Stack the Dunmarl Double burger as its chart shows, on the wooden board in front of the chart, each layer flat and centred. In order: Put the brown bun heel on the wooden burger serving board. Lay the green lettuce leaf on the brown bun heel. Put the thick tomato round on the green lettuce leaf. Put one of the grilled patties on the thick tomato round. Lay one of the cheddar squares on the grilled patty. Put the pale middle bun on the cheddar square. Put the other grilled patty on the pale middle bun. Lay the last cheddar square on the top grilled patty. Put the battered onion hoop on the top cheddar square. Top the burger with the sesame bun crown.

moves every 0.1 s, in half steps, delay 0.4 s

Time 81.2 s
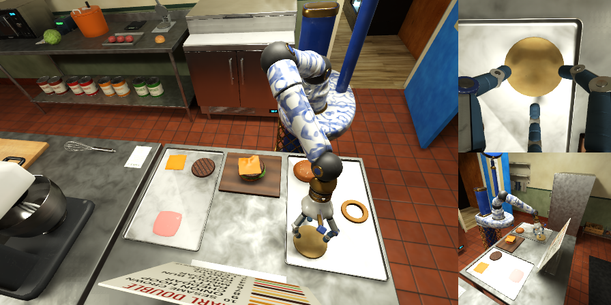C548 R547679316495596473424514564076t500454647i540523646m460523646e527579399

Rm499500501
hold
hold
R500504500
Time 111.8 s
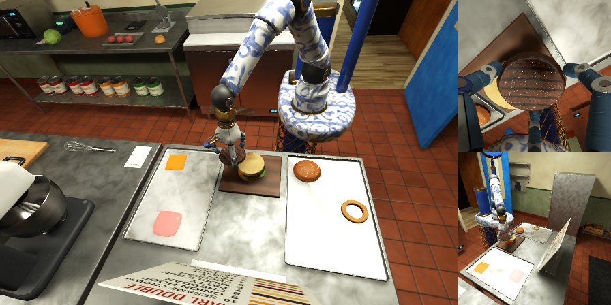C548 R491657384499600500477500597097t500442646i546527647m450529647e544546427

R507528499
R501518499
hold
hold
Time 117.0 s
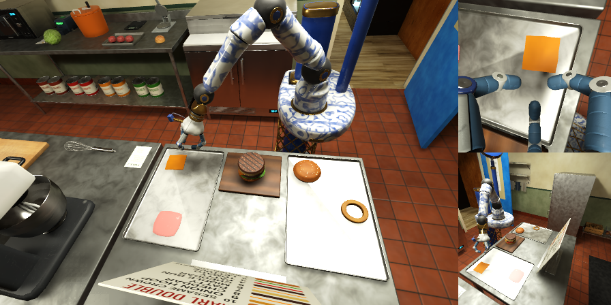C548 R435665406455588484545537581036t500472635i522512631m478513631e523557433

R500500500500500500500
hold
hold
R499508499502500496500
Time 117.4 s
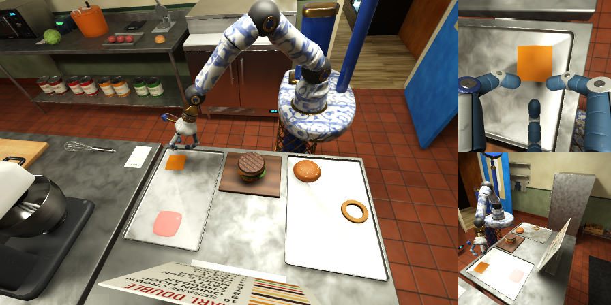C548 R431666408456589486550537579038t500472633i523513633m477513633e520560432

R497518494503500489500
R495524491506500483500
R495530491508500482500
R492536488510502478500
R492540488510502475500
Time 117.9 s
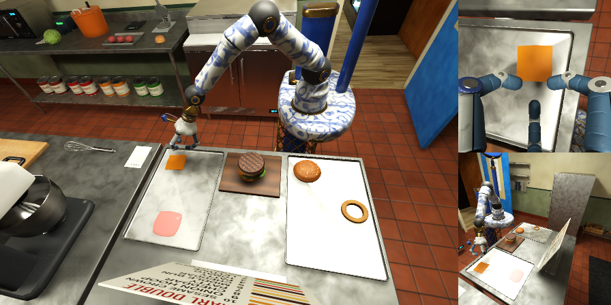C548 R431667408458590487551535579038t500473633i523514633m477513633e519561431

R494540487510502475500
R493538490510500478500
R495536491508500479500
R495534494506500483500
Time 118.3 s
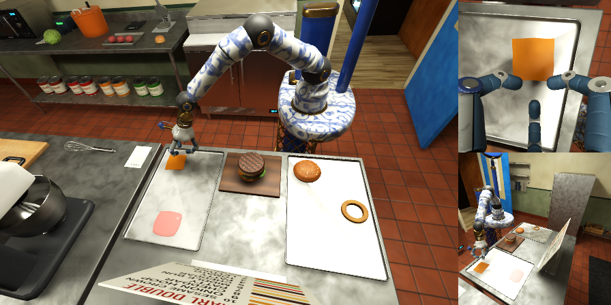C548 R430674406473596493556522580038t500473633i523514633m477513633e513571425

R496532496503500486500
R497530497499500490500
R499522499499500493500
R500512500
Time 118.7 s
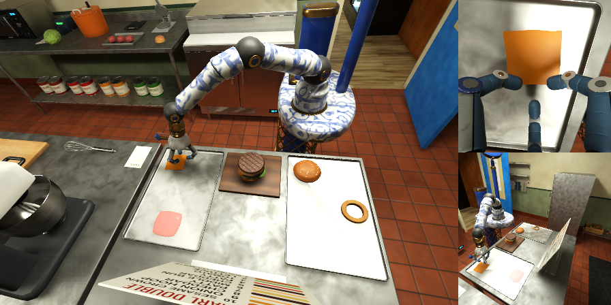C548 R429682404489599500559507581038t500473633i523514633m477513633e506585422

R500508500
hold
Rt500503501i498499501m502499501
Rt500505501i497498501m504498501
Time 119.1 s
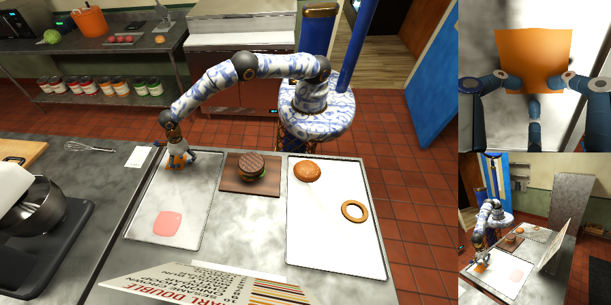C548 R429688403496600501559502581038t500473632i523513632m477513632e503591422

hold
Rt500504500i496498500m504498500
Rt500498500i500500501m504497500
Ri501500500m504497500
Rm504498500
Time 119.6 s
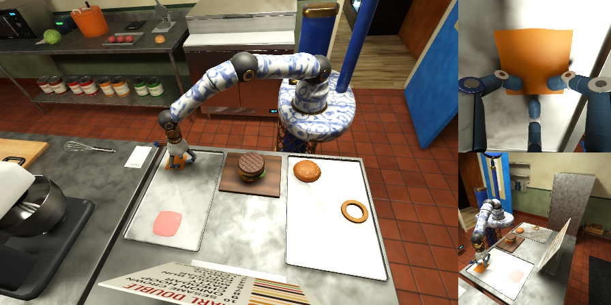C548 R429688403496600501559502581033t500476633i522513632m479512633e503591422

Rm504498501
Rm504498500
Rm504498500
Rm504498500
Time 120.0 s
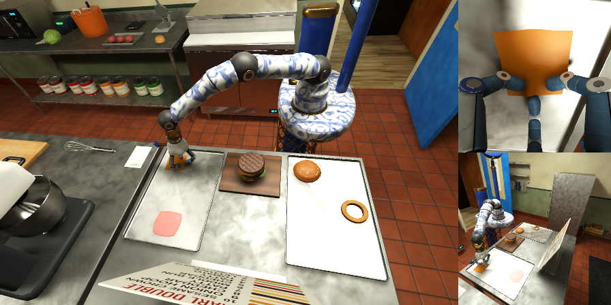C548 R429688403496600501559502581029t500476632i522512632m484509632e503591422

Rm504498500
Rm504498500
Rm504498500
Rm504498500
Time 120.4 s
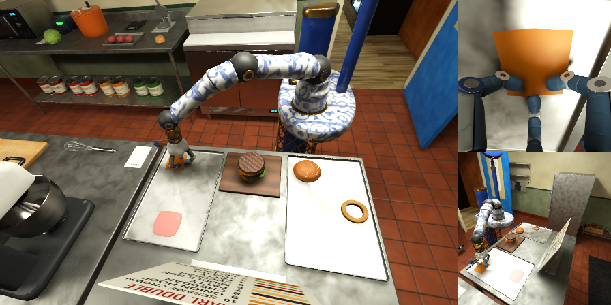C548 R429688403496600501559502581026t500476632i522512631m488507632e503591422

Rm504498500
Rm504498500
Rm504498500
Rm504497500
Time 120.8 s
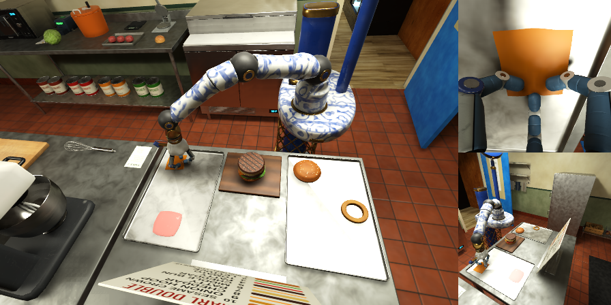C548 R429688403496600501559502581024t500476632i522512631m491505632e503591422

Rm504497500
Rm504497500
Rt500503500i498500500m502499498
Rt500507498i494497498m505497495
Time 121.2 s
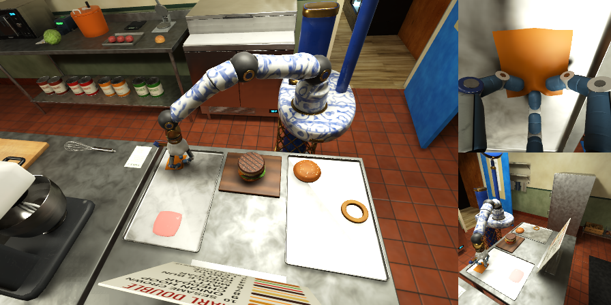C548 R429688403496600501559502581021t500475632i522512631m495503633e503591422

Rt500510496i490495495m509495491
Rt500509497i490495496m509494492
R501496499t500507498i492496497
R500486500i493497498m507495495
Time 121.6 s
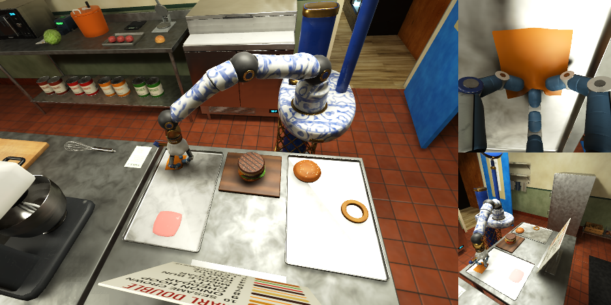C548 R429688403496600501559502581018t500476632i522512631m498502632e503591422

R499476501501500507500t500506499m508495495
R496470501501500516500t500506498i493496497m509495494
R496460498502500523500i492496496m509494493
R496452501503500527500t500507497i491496496
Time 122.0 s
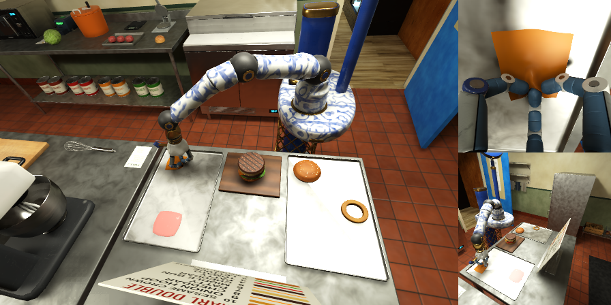C548 R429687403496600501559502581008t500483630i516509629m501500629e503591422

R496448501504500531500
R496446501504502534500
R497452500506502533500t500507496i491496495
R497460500504500529500
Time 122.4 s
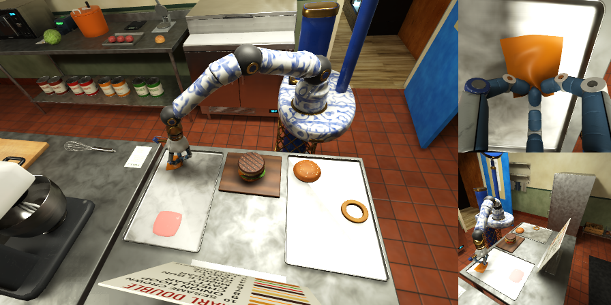C548 R427680403483599501558509581008t500484631i516508630m501499631e510580420

R499478499502500517500
hold
hold
hold
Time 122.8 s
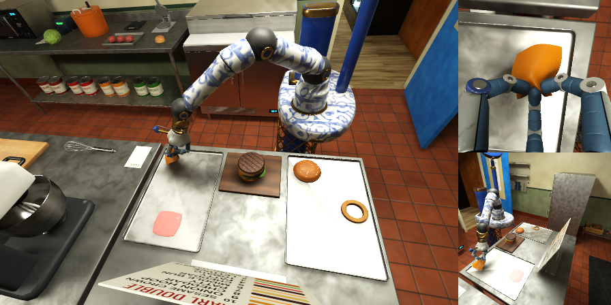C548 R426669404461592504555520581007t500485631i516508631m501500631e520569416

R500500500
hold
hold
R500502500
